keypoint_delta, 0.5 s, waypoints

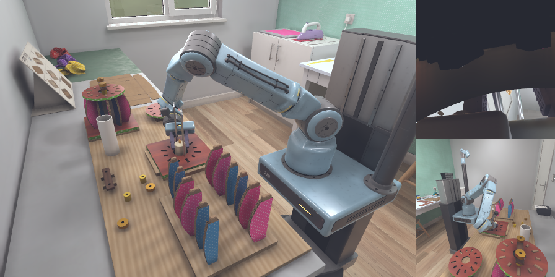R -117 485 733, 15 47 -87, 99 -1 16, 37. Base. Camera 540, 0 53 85, 100 0 0

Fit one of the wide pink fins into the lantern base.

R499501500490500498510500501
